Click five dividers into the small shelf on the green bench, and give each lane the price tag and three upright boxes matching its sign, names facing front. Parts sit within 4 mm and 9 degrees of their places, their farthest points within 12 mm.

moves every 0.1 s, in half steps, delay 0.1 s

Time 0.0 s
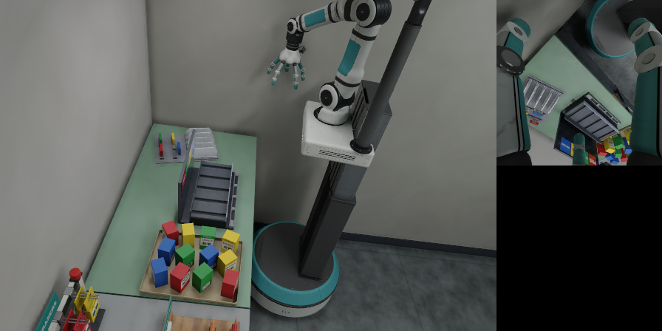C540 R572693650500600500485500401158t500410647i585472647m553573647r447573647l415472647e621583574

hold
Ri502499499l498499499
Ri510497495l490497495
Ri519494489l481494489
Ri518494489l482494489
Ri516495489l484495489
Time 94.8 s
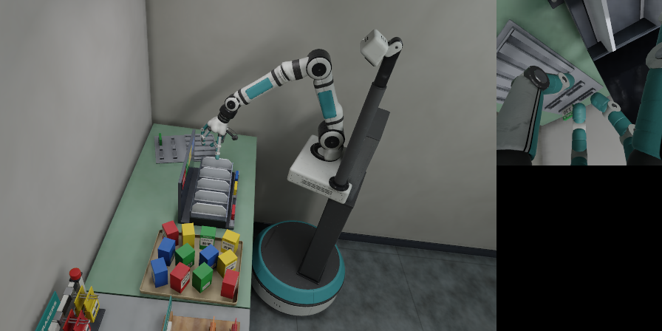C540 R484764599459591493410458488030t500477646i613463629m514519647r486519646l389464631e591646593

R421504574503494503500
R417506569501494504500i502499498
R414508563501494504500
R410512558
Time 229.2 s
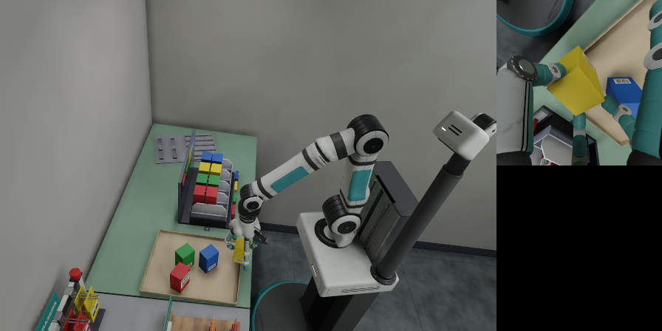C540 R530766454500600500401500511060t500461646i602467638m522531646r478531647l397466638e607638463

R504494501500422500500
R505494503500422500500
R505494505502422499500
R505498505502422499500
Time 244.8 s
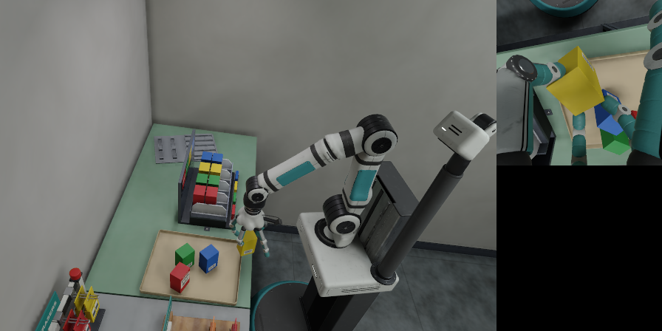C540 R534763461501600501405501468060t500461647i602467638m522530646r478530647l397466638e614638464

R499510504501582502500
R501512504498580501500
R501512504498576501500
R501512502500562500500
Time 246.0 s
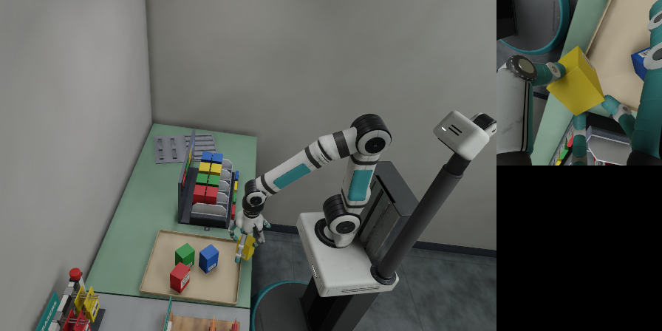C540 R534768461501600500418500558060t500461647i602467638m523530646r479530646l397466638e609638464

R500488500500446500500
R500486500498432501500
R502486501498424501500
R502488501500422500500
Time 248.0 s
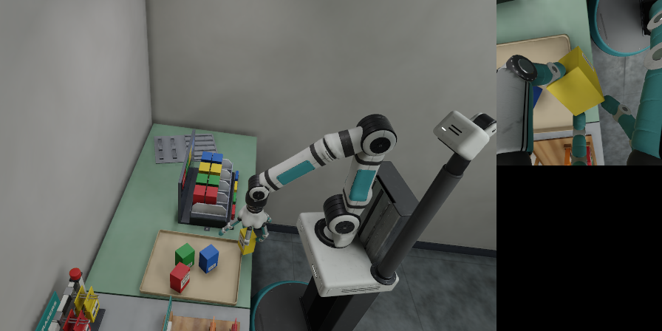C540 R537766465501600500547500412060t500461647i602467638m522530646r478530646l397466638e614638465

R502508506501442502500
R501506502500460500500
R501504502500480500500
hold
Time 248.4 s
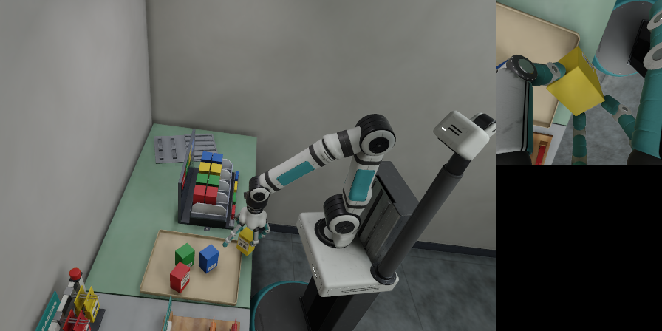C540 R537768466500600501579500439060t500461647i602467638m522530646r478530646l397466638e613638465

hold
R501498502498500501500
hold
hold
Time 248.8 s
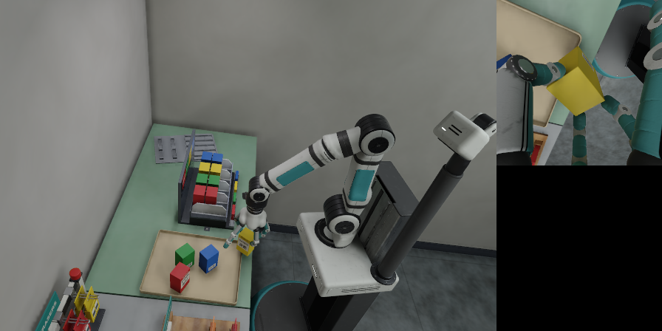C540 R537768466500600500581500442060t500461647i602467638m522530646r478530646l397466638e613638465

R502486501500508500500r500497500
R502472501500518500500
R501470502500538500500
R500478500499556498500
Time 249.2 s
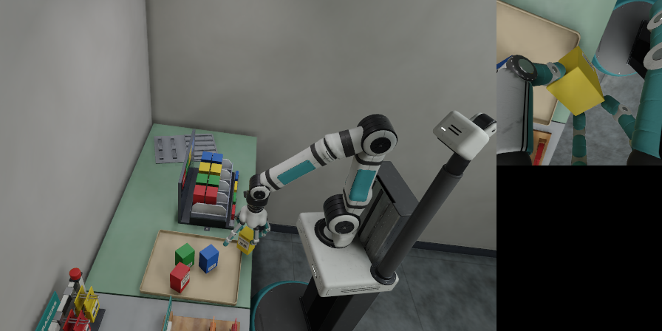C540 R537765466500600500578500437060t500461647i602467638m522530646r478530647l397466638e615638464

R498482501499570498500
R498484501500578500500
R500484500500580500500
R500484500500580500500
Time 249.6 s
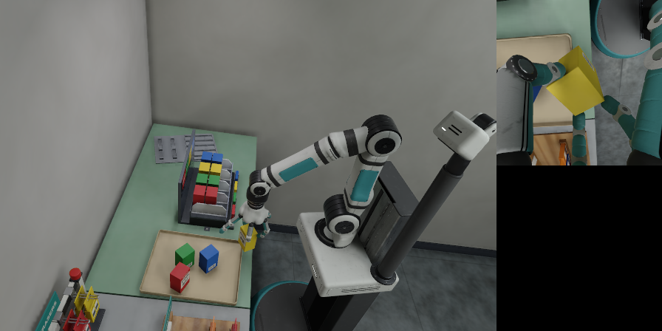C540 R537761466500600500539500408060t500461647i602467638m522530646r478530647l397466638e618638464

R497488497500582500500
R493492496500582500500
R493498496500582500500
R495504495500582500500
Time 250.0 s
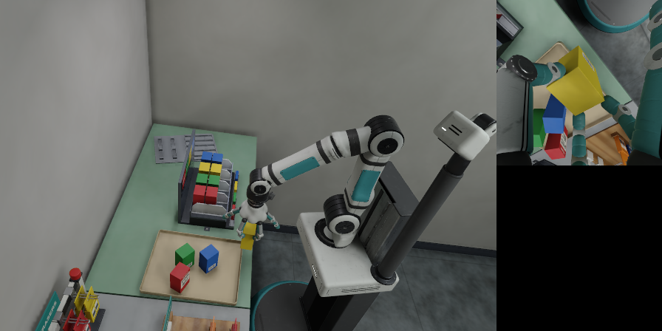C540 R536759465500600500480500402060t500461647i602467638m522530646r478530647l397466638e619638464

R497510497498582501500
R499512498498582501500
R502512501500582500500
R501512502500580500500
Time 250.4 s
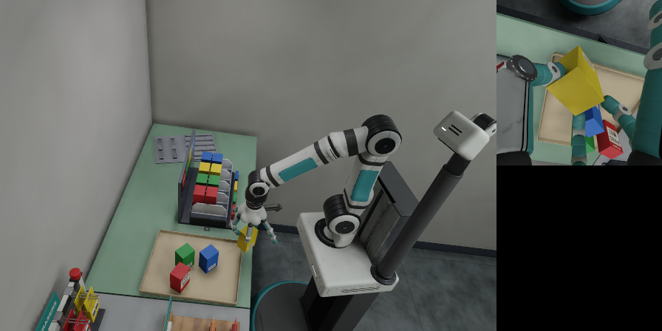C540 R535761464500600499428499430060t500461647i602467638m522530646r478530647l397466638e617638464

R501512502500580500500
R502512501500582500500
R502512501500582500500
R503514503498582501500
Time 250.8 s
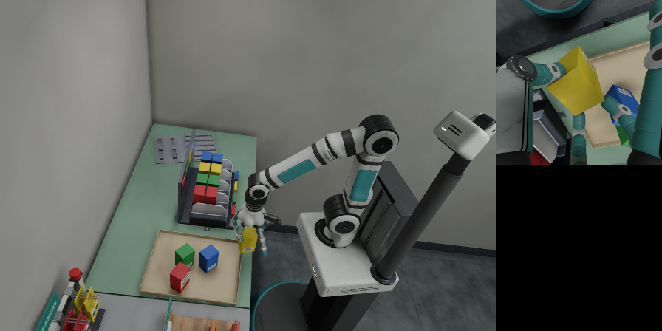C540 R535763464500600500401500483060t500461647i602467638m522530646r478530647l397466638e615638464

R503516503498580501500
R503516503500576500500
R503512503500560500500r502497499
R503508503500542500500
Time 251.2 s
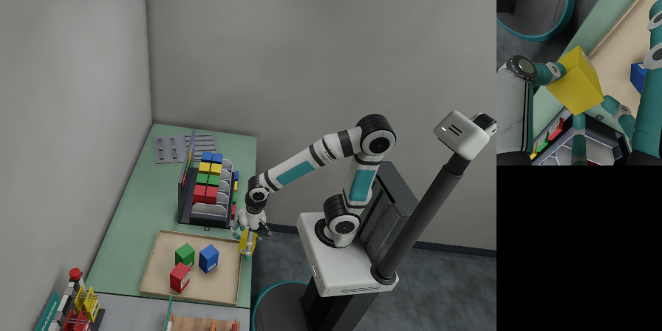C540 R536767464499600500408500540060t500461647i602467638m522530646r478530647l397466638e613638464

R502504501500522500500
R501502502500508500500
hold
R501498502
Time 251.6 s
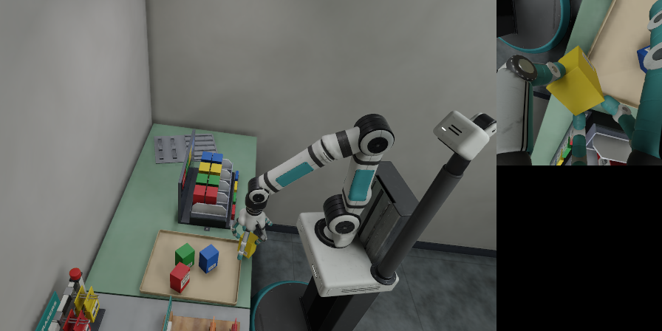C540 R536768465500600500418500558060t500461647i602467638m522530646r478530647l397466638e612638464

R501498502500496500500
R501496502500484500500
R501494502500466500500
R501494502500446500500
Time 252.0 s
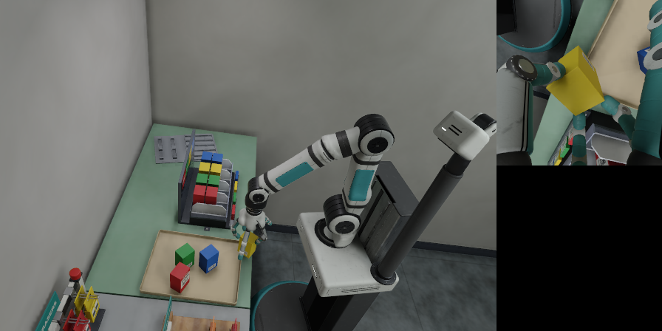C540 R536768465500600500416500554060t500461647i602467638m522530646r478530647l397466638e612638464

R503494503500432500500
R503496503500426500500
R503496503500422500500
R501498504500422500500
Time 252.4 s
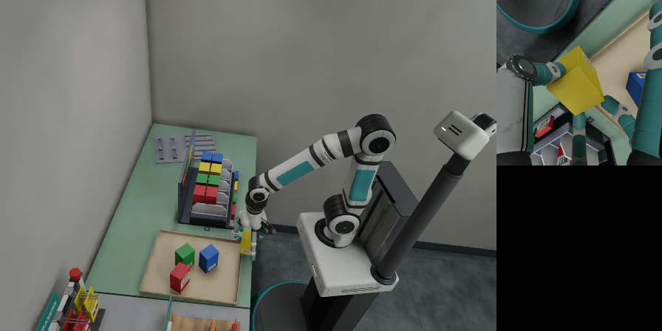C540 R536767465500600500401500511060t500461647i602467638m522530646r478530647l397466638e613638465

R502498506500422500500
R502498506500422500500
R502498506500422500500
R501500504500422500500
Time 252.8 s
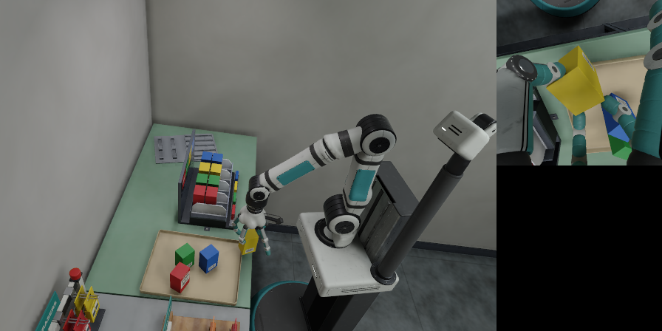C540 R536767466500600500411500455060t500461647i602467638m522530646r478530647l397466638e613638465

R503500503500422500500
R503500503502422499500
R501500504502422499500
R501500504500422500500
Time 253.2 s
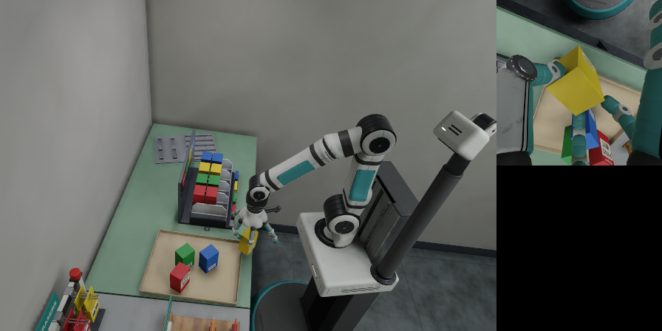C540 R537767466500600500450500414060t500461647i602467638m522530646r478530647l397466638e614638465

R502500506500422500500
R502500506500422500500
R501500504500420500500
R501500504500420500500
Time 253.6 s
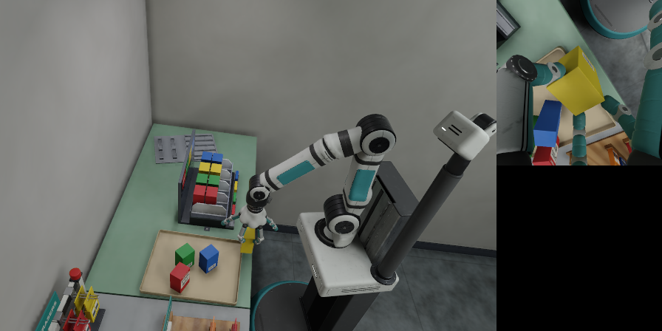C540 R537767467500600500505500400060t500461647i602467638m522530646r478530647l397466638e613638465

R504500505500422500500
R504500505500424500500
R501500504500430500500
R501502504500444500500
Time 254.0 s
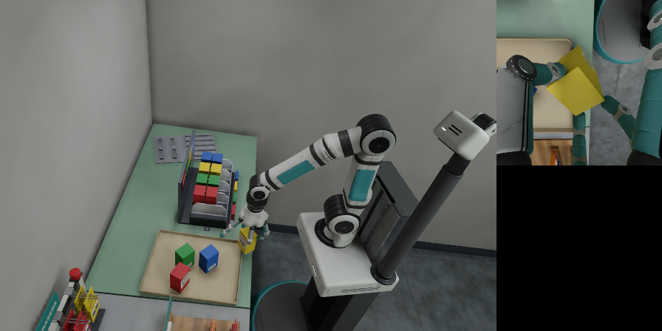C540 R537768468500600500559500419060t500461647i602467638m522530646r478530647l397466638e613638465

R501502504500460500500
R501500502500478500500
hold
hold
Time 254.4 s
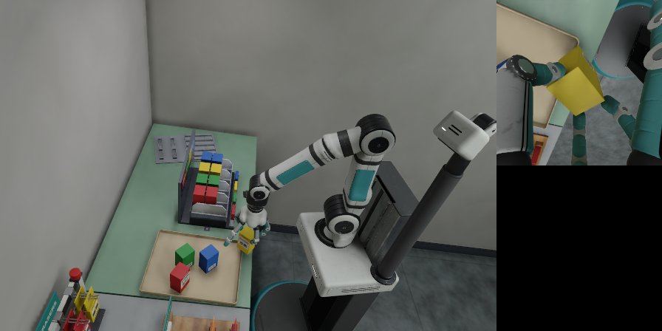C540 R537768468500600500581500441060t500461647i602467638m522530646r478530647l397466638e613638465

hold
R502494501500516500500
R502490501500536500500
R502486501500556500500
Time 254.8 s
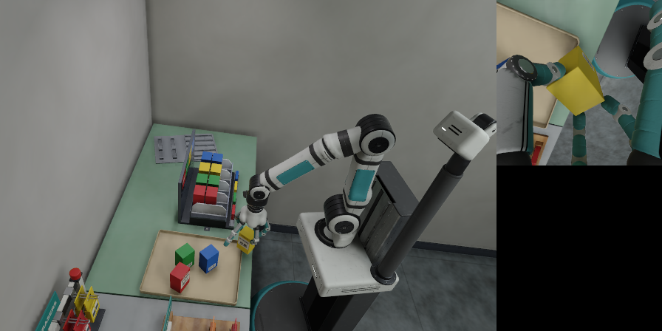C540 R537768468500600500579500438060t500461647i602467638m522530646r478530647l397466638e613638465

R501486502498570501500
R501486502498576501500
R501490502500578500500
R502490501500580500500
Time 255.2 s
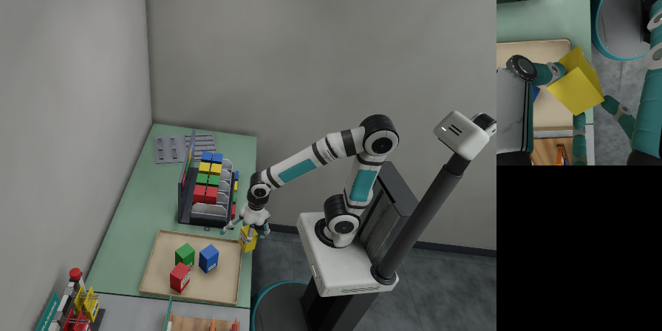C540 R537765468500600500541500409060t500461647i602467638m522530646r478530647l397466638e616638464

R502492501500580500500
R504496501500580500500
R504502499500580500500
R503504497500578500500
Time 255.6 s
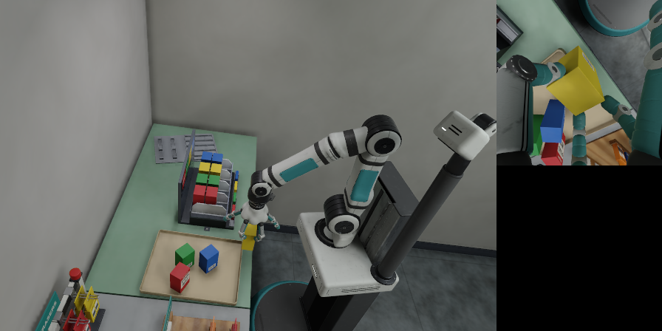C540 R538764468500600500484500401060t500461647i602467638m522530646r478530647l397466638e618638464

R501504496500578500500
R501504496498580501500
R499504496498580501500
R497502497500580500500
